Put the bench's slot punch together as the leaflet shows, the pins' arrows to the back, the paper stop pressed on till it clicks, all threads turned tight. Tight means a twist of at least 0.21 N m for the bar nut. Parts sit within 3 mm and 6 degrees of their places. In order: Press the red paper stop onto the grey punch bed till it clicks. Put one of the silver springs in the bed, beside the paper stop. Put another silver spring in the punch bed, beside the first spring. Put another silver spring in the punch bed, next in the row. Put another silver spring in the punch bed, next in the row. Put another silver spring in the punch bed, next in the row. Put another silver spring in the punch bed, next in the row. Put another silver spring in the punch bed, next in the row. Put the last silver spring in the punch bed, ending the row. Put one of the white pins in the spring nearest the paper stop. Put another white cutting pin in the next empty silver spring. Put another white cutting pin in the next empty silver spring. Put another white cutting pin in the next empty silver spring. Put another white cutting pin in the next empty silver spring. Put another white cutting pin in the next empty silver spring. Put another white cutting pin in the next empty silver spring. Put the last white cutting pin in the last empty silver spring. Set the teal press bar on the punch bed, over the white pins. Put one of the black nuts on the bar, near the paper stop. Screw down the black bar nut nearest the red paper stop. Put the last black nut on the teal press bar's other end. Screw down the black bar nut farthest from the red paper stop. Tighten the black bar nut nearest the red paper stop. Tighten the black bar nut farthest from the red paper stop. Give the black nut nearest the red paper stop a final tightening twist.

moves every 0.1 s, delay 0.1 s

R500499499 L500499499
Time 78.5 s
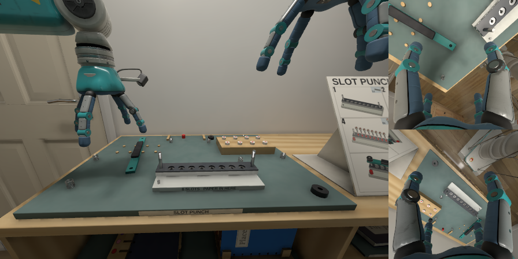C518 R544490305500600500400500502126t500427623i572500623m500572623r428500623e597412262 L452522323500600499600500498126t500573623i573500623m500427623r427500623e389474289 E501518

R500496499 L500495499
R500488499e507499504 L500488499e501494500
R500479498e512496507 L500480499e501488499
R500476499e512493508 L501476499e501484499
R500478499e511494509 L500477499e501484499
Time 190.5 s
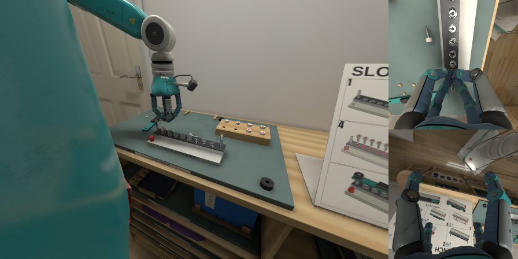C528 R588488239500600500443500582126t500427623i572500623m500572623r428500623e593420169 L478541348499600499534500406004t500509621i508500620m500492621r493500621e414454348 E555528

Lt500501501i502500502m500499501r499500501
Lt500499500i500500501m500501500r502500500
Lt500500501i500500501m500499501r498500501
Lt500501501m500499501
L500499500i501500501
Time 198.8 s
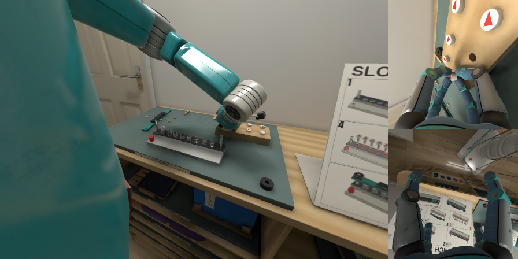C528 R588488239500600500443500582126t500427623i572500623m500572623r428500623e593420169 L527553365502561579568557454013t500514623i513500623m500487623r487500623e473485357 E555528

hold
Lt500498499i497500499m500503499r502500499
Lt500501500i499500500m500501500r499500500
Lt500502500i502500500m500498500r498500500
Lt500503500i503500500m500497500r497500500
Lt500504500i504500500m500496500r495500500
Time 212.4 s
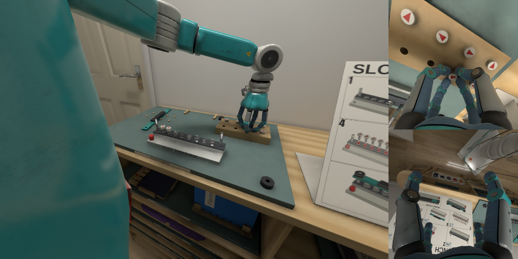C528 R588487239500600500443500582126t500427623i572500623m500572623r428500623e593420169 L548553354499600500565501576014t500513624i514500624m500485624r486500623e478481356 E555528

Lt500496498i494500497m500507497r506500497
Lt500493496i490500494m500511494r510500494
L500499500r509500495
L499492500i492500496
L499481499
L499466499
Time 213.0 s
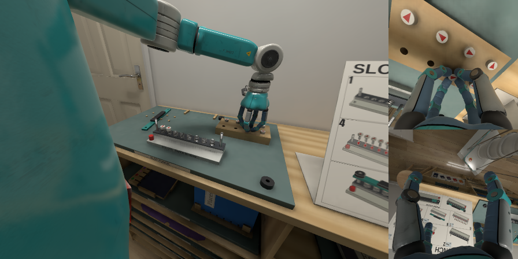C528 R588487239500600500443500582126t500427623i572500623m500572623r428500623e593420168 L548552354499600500565501576011t500512623i512500622m500487623r488500622e478480356 E555528

L496458499500498500500
L481465497500492500500
L464479494500486500500
L453490494500481500500e457484509
L449496493499477500500e454485506
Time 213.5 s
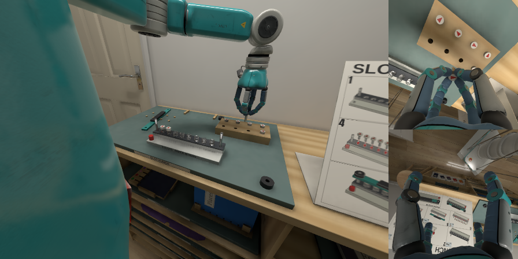C528 R588487239500600500443500582126t500427623i572500623m500572623r428500623e593420168 L538536353499600500554500584011t500512623i513500622m500487623r488500622e464470359 E555528

L449499492499474500500e453490503
L449499493500472500500e452491500
L448499493500471501500e455486496
L449499493499472500500e453485493
L449499492499474500500e454485489
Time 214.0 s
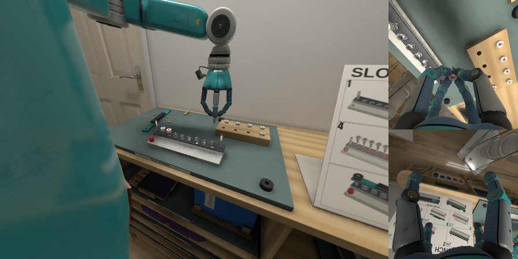C528 R588487239500600500443500582126t500427623i572500623m500572623r428500623e593420169 L510537349499600500507500600011t500512623i513500622m500487623r488500622e439464359 E555528

L450498493500475500500e456480486
L451501493500479501500
L456501494500484500500
L470510496499490500500
L486516498499495500500
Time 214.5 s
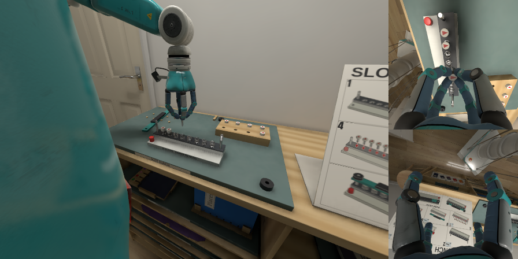C528 R588488239500600500443500582126t500427623i572500623m500572623r428500623e594420169 L485538346500600500469500595011t500512623i513500622m500487623r488500622e419456351 E555528

L496513500
L499504500
hold
hold
L500504500
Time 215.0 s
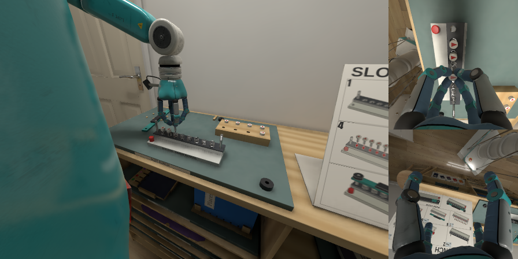C528 R588488239500600500443500582126t500427623i572500623m500572623r428500623e594420169 L483543345499600499467501594011t500512623i513500622m500487623r488500622e419457351 E555528

L500509500
L500511500
L499510500
L499508500
L500505500
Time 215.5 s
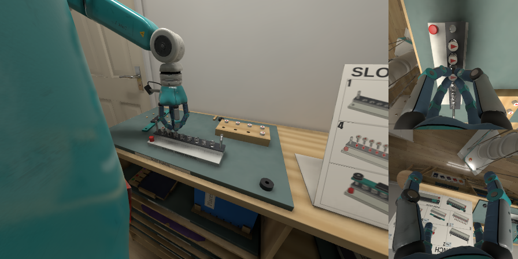C528 R588488239500600500443500582126t500427623i572500623m500572623r428500623e594420169 L483548345499600499467501594011t500512623i513500622m500487623r488500622e421459352 E555528

L500504500
L500504499
hold
hold
L499499500
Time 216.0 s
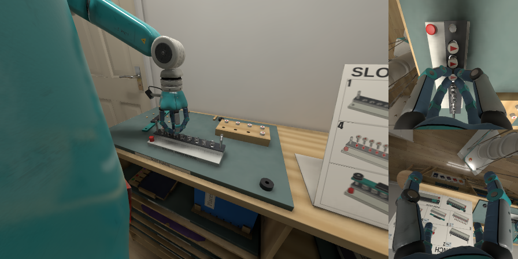C528 R588488239500600500443500582126t500427623i572500623m500572623r428500623e594420169 L484550345499600499467501594011t500512623i513500622m500487623r488500622e421461353 E555528

hold
Lt500495497i494500497m500507496r506500497
Lt500498499i498500499m500502499r502500499
Lt500501500i501500500m500499500r499500500
Lt500502500i502500500m500498500r498500500
Lt500504500i503500500m500497500r497500500
Lt500504500i504500500m500496500r496500500
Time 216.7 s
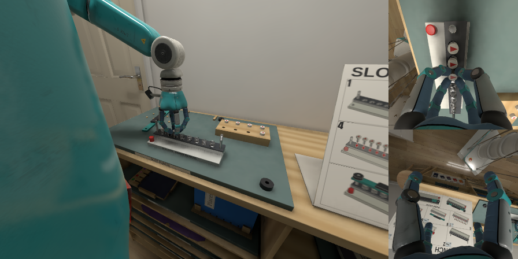C528 R588488239500600500443500582126t500427623i572500623m500572623r428500623e594420169 L483550346499600499467501594016t500514623i515500623m500485623r486500623e421461353 E555528

Lt500505500i504500500m500496500r496500500
Lt500504500i504500500r496500500
hold
hold
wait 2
L501497499
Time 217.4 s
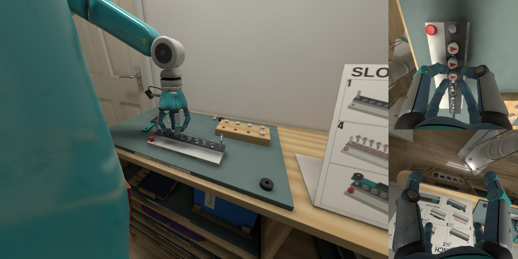C528 R588488239500600500443500582126t500427623i572500623m500572623r428500623e593420169 L483550346499600499467501594025t500519623i520500623m500481623r481500623e421461353 E555528

L505489500
L513482500
L529485501
L544492502
L552497503e544519516
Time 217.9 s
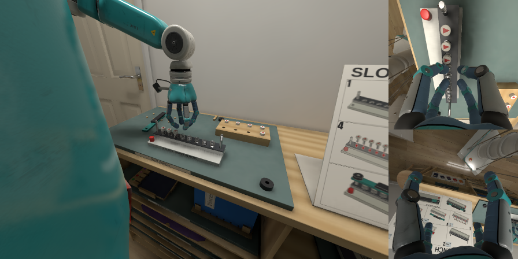C528 R588488239500600500443500582126t500427623i572500623m500572623r428500623e594420169 L495545346499600499467501594025t500519623i520500623m500481623r481500623e429464356 E555528

L553498503
L553498502
L552499501501500500500
L552499502
L553499503
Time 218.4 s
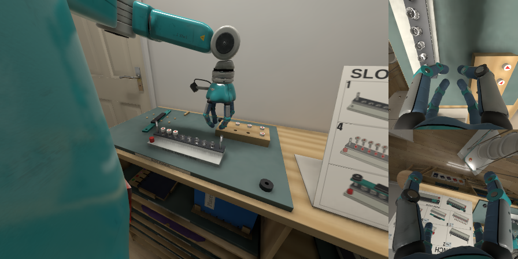C528 R588489239500600500443500582126t500427623i572500623m500572623r428500623e594420169 L524546348499600499467500594025t500519623i520500623m500481623r481500623e456474360 E555528

L553498503
L552498502
L549499502500499500500
L546501501
L535506501
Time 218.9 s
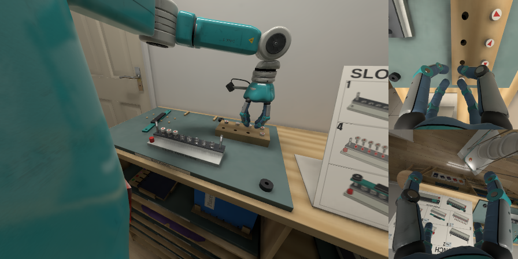C528 R588489239500600500443500582126t500427623i572500623m500572623r428500623e594420169 L552546349498600499466500594025t500519623i520500623m500481623r481500623e482480354 E555528

L522510501501500499500
L509507501
L502502500
hold
hold
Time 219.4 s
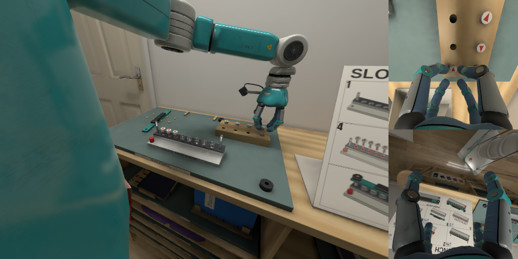C528 R588489239500600500443500582126t500427623i572500623m500572623r428500623e594420169 L558549350499600500466500594025t500519623i520500623m500481623r481500623e488482351 E555528

L499506500
L499513500
L499514500500501500500
L500510500
L499506499
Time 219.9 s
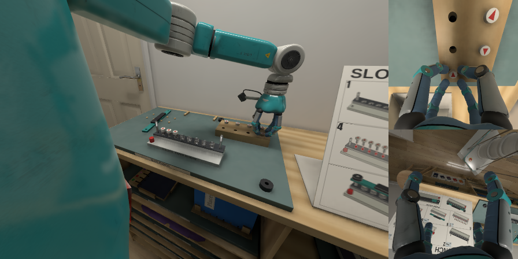C528 R588489239500600500443500582126t500427623i572500623m500572623r428500623e594420169 L558555350499600500467500594025t500519623i520500623m500481623r481500623e488485351 E555528

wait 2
Lm500499501
Lt500497501i497500501m500503501r503500501
Lt500496501i491500501m500504501r509500501
Lt500495500i495500500m500505500r504500500
Lt500494500i494500500m500506500r506500500
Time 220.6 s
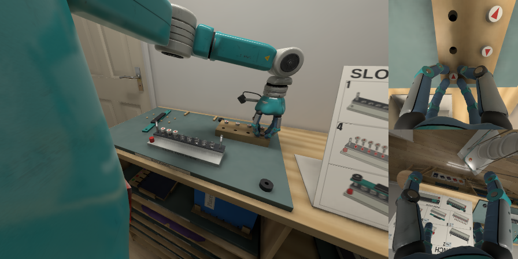C528 R588489239500600500443500582126t500427623i572500623m500572623r428500623e594420169 L558555350499600500467500594022t500518624i518500624m500482624r483500624e488485351 E555528

Lt500496499i496500499m500504499r503500499
Lt500496498i492500497m500506497r507500497
Lt500493496i487500494m500510494r512500494
Li488500494
L500498500500500499500t500494497m500508496r510500495
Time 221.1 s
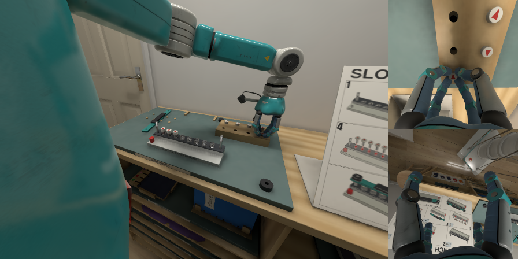C528 R588489239500600500443500582126t500427623i572500623m500572623r428500623e594420169 L558556350499600500467500594011t500513623i513500623m500488622r488500623e488485351 E555528

L500491500
L500481500i490500495
L498467499500502500500
L493458498500505500500
L476469497500513500500
